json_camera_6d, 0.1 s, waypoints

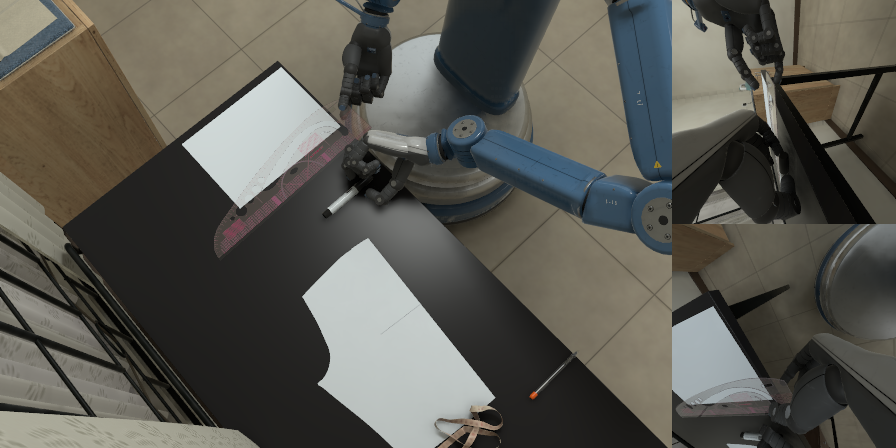R 19 -269 1556, -28 95 -17, 6 19 98, 19, tips 21 38 177, 22 95 178, 9 61 106, -14 57 94, -30 55 85. L 45 -78 1490, -61 71 35, 67 70 -25, 22, tips 24 -36 154, 24 -97 156, 9 -62 105, -14 -57 94, -30 -55 85. Camera 1394, -2 -32 -95
{"right": {"position": [0.019, -0.269, 1.556], "rotation": [-0.959, -0.259, 0.111, 0.062, 0.191, 0.980], "gripper": 0.019, "thumb": [0.021, 0.038, 0.177], "index": [0.022, 0.095, 0.178], "middle": [0.009, 0.061, 0.106], "ring": [-0.014, 0.057, 0.094], "little": [-0.030, 0.055, 0.085]}, "left": {"position": [0.045, -0.078, 1.490], "rotation": [0.418, -0.086, 0.904, 0.675, 0.696, -0.246], "gripper": 0.022, "thumb": [0.024, -0.036, 0.154], "index": [0.024, -0.097, 0.156], "middle": [0.009, -0.062, 0.105], "ring": [-0.014, -0.057, 0.094], "little": [-0.030, -0.055, 0.085]}}

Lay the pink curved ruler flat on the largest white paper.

{"right": {"position": [0.019, -0.269, 1.556], "rotation": [-0.959, -0.259, 0.111, 0.062, 0.191, 0.980], "gripper": 0.019, "thumb": [0.021, 0.040, 0.177], "index": [0.022, 0.093, 0.178], "middle": [0.009, 0.062, 0.106], "ring": [-0.014, 0.056, 0.094], "little": [-0.030, 0.055, 0.085]}, "left": {"position": [0.045, -0.078, 1.490], "rotation": [0.418, -0.086, 0.904, 0.675, 0.695, -0.246], "gripper": 0.022, "thumb": [0.024, -0.038, 0.154], "index": [0.024, -0.096, 0.156], "middle": [0.009, -0.062, 0.105], "ring": [-0.014, -0.057, 0.094], "little": [-0.030, -0.055, 0.085]}}
